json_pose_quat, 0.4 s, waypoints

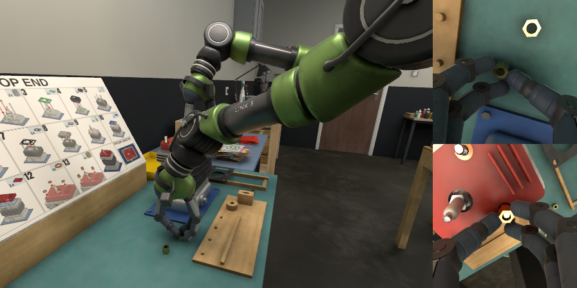R 511 -80 215, 0 -13 -99, -39 -91 11, 5, tips 0 -12 146, 12 14 147, -12 6 147. L 481 84 18, -12 2 -99, 96 25 -11, 3, tips 0 10 143, 12 -18 147, -12 -2 142. Base. Camera 252 468 354, 35 -90 -27, -93 -37 4
{"right": {"position": [0.511, -0.080, 0.215], "rotation": [0.061, 0.978, -0.200, 0.014], "gripper": 0.005, "thumb": [0.000, -0.012, 0.146], "index": [0.012, 0.014, 0.147], "middle": [-0.012, 0.006, 0.147]}, "left": {"position": [0.481, 0.084, 0.018], "rotation": [0.056, -0.611, -0.789, 0.029], "gripper": 0.003, "thumb": [0.000, 0.010, 0.143], "index": [0.012, -0.018, 0.147], "middle": [-0.012, -0.002, 0.142]}, "base": [0.000, 0.000, 0.000]}

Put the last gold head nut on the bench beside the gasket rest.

{"right": {"position": [0.509, -0.083, 0.217], "rotation": [0.056, 0.997, 0.044, 0.029], "gripper": 0.000, "thumb": [0.000, 0.017, 0.128], "index": [0.012, -0.014, 0.134], "middle": [-0.012, -0.014, 0.135]}, "left": {"position": [0.480, 0.084, 0.044], "gripper": 0.038, "thumb": [0.000, 0.031, 0.145], "index": [0.012, -0.031, 0.147], "middle": [-0.012, -0.029, 0.147]}}
